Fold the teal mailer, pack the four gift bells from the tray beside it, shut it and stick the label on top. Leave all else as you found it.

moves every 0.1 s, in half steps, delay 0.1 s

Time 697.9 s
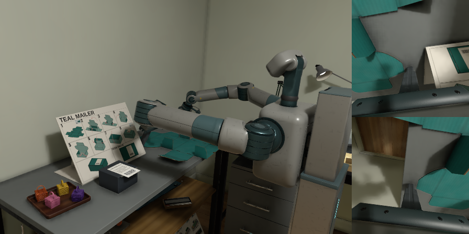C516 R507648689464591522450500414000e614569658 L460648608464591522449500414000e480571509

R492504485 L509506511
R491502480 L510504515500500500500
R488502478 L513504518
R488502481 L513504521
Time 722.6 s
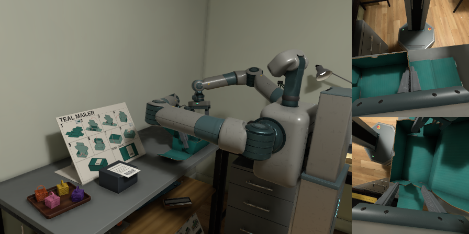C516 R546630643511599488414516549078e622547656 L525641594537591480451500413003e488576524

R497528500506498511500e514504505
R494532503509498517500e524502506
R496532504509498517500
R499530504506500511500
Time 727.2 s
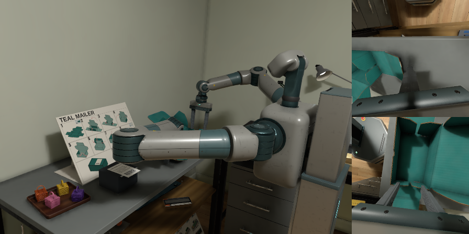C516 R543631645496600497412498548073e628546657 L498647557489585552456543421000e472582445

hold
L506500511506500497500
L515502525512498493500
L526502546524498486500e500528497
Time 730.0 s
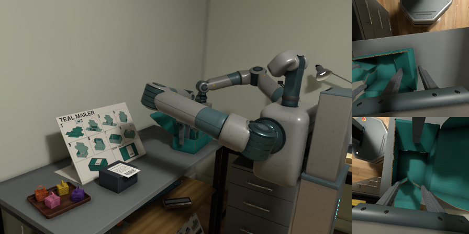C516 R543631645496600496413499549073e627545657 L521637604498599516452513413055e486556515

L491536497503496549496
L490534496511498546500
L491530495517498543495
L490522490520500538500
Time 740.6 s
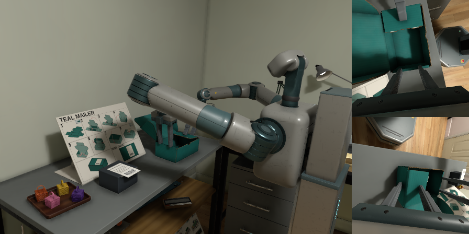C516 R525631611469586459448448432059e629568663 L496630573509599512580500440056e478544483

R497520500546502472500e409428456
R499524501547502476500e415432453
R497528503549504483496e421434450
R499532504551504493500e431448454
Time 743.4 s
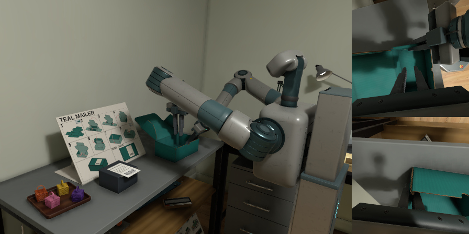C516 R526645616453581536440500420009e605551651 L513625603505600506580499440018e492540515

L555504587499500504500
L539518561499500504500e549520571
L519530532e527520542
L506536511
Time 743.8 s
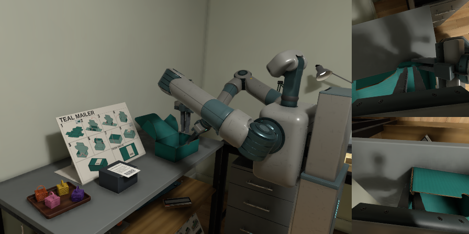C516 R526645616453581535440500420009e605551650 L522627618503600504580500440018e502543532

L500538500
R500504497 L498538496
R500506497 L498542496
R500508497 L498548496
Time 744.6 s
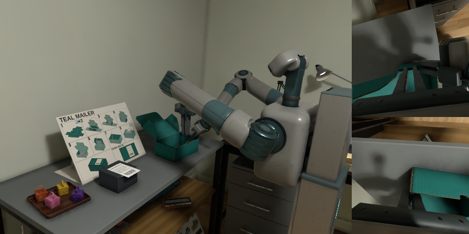C516 R526645616453581536440500420010e605551651 L522630619503600506580501440018e503546534

R499516499
R499514499
hold
hold
L498536496
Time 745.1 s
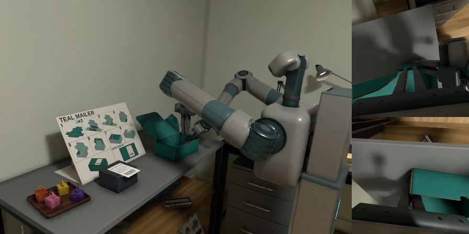C516 R527645616453581535440500420010e605552651 L522630619504600506580501440018e503546534

L498518493
L490488482
R499508499500500500516 L478460465
Re496502499 L457448432497502503500
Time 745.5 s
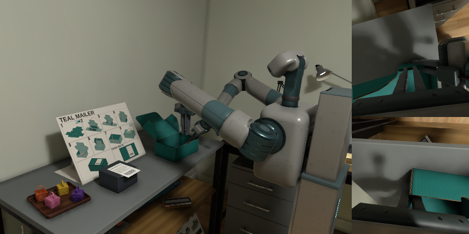C516 R526646616453581535440500420010e605552651 L522630618503600504580500440018e503545534

R500500497501500501500 L443450408499502501503
R503482494 L433468388497504503500e445470404
R501466496 L427482385e446478400
R500436497 L426486386496504502500
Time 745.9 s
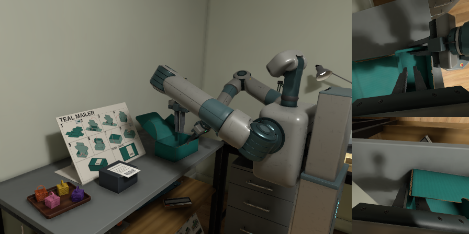C516 R526646616453581535440500420026e605551650 L511622602502600504579501438021e495539520

R500406500 L426488386496504502500
R501384499499502499500e539418485 L427486385496504502500
R503382500493508499505e542420482 L426486386497504503504
R504412501480524498500 L424488388
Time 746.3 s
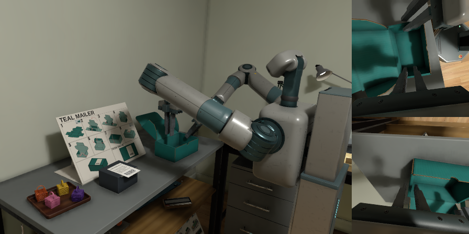C516 R526630616453581535439500420026e610541649 L498620582501600502577500437021e487536500

R507450504466540495509 L420490389494502503503e473502400
R507484507457550493500 L413494397494502503500e477506410
R509498508454554493513 L408498403493504504500e482510417
R509502508453556494500 L405500405493504504500e483516421
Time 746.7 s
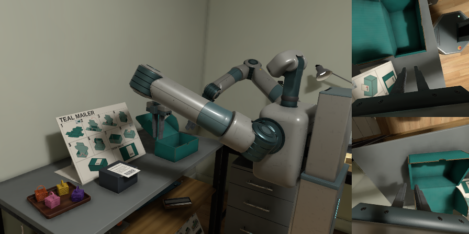C516 R527621617463589528422488438039e615534648 L484618563500600500576500435027e482536481

R510504507455556496504 L405500405495504506505e485518426
R510504507455554496500 L404500407495502506500e486522430
R510506507455554496504 L402500408495502506503e491520434
R510506507453554494500 L402502408495502506500e492522438
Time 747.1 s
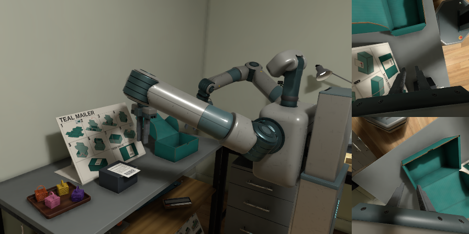C516 R529621619474596513406478473047e618538651 L467619547497600497575500434035e479538466

R509506508453554494504 L402502408495504506500e495520441
R509506508454554493500 L404500407495504506500e495520446
R510506507454554493504 L404500407495504506505e497520451
R510506507456554494500 L404500407495502506500
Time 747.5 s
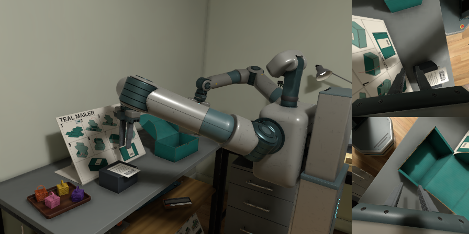C516 R530623620479597493403480511055e622544655 L449619530494600494573500432040e478542454

R510506507455554496504 L404500407495502506500
R509506508455552496500 L404500407493502507500
R509504508459548494500 L404500407493504507505
R507504507469538495500 L404500407493504507500e499516477
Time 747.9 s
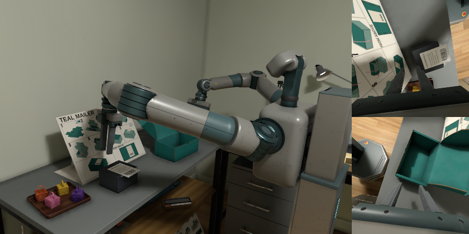C516 R531624622477594473412491546059e629551659 L432620514491599491572500431045e478546445

R506502503477526498500 L402502408495504506503e498514484
R504500501489514500500 L402500408495502506500e495524487
L402500408495502506500e491534492
R501498499500502500500 L404502407495502506500
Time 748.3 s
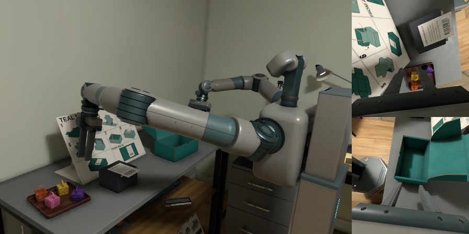C516 R532624622473590465420500560059e633555661 L415620498488599488571500429048e478549440

L404502407495504506505
L405500408495504506500
L407500413495504509500
L415516421
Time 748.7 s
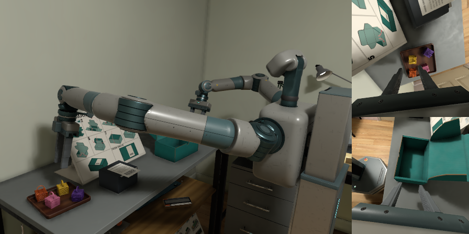C516 R532624622473590466420500561059e633555661 L397621481486598486569500428053e477554440

L430532434495502506500
L456542459
L481540482
L497526497
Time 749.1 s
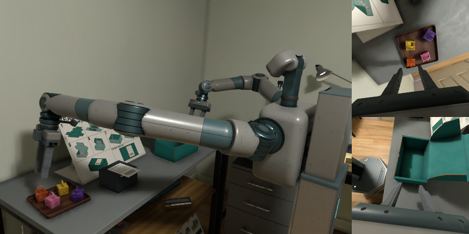C516 R532624622473590466420500561059e633555661 L386626470484597484569499427053e475559444

hold
hold
hold
hold
hold
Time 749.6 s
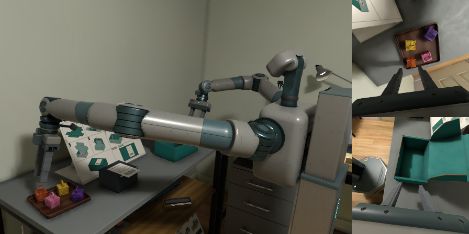C516 R532624622473590466420500561059e633555661 L386629470483597483568500427053e474561444

R504500501 L504494501
L506494500
hold
R504498501 L504496498
hold
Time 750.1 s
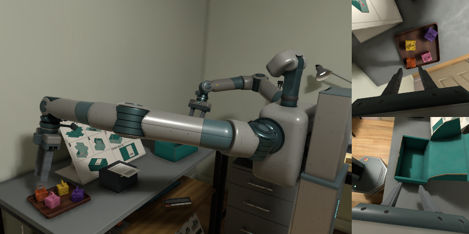C516 R532624622473590466420500561059e633555661 L386629470483597483568500427053e474561443

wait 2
L501504496500502500500
L500516492500504500500
L498536487501506501500
L500552489
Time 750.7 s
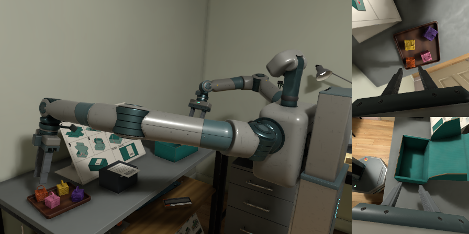C516 R532624623473590465420500561059e634555661 L385631469483597484567500426053e474561443

L501562493
L503562497
L503552500
L503536500
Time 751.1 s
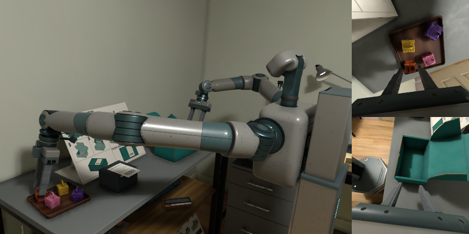C516 R532624623473590466420500561059e634555661 L385642468482597484566500425053e474566441

L503518500
hold
hold
hold
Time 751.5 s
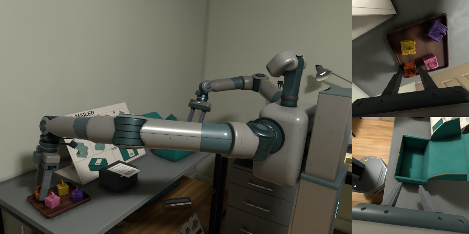C516 R532624623473590466420500561059e634555661 L385645468482597485566500425053e474569441

L503498500500500500478
hold
hold
hold
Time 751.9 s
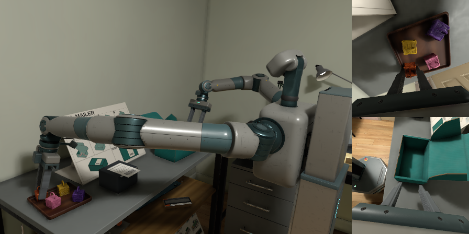C516 R532624623473590466420500561059e634555661 L385645468482597485566501425036e474569441

L503498500499500499494
hold
hold
hold
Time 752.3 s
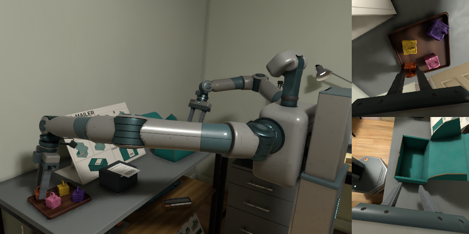C516 R532624623473590466420500561059e634555661 L385645468483597484566500425036e474569441

hold
L503484500
L503466500e503484508
L503430500e505466510
L504400501
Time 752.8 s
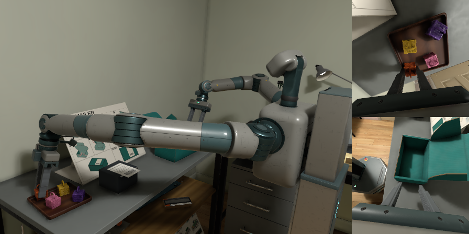C516 R532625623474590466420500561059e634555661 L385643468483597484566500425036e474568441

L509378505500502500500
L519376515500504500500
L544406541500512497500
L570442568501518496500
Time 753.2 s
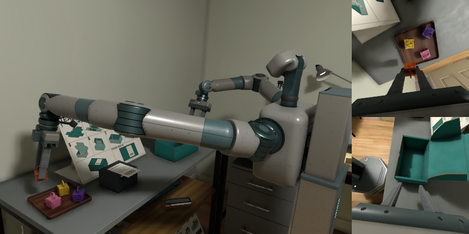C516 R532624623474590466420500561059e634555661 L387623469482597485565500424036e475559441

L589474586500524494500
L596488593501524493500e511480485
L601496594503526491500e504482498
L602500596503526491500
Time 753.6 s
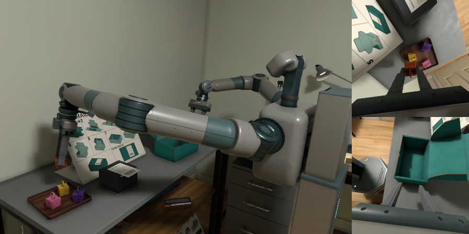C516 R532624623474590465420500561059e634556661 L401618484483598487554499416036e478554437

L602500596503526491500
L601500597503526491500
L601498597503526491500
L601498597503526491500e494486538
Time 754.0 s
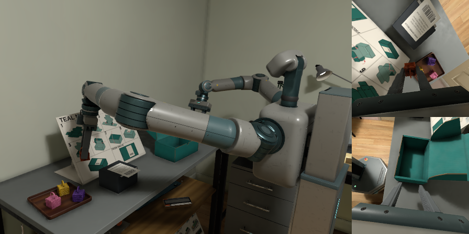C516 R532624623474590465420500561059e634556661 L418618501485598491540497408036e478551437

L601500597503526491500e494484544
L599498596503526491500e494484547
L599498596503526491500e495486553
L598498594503526491500e493488560
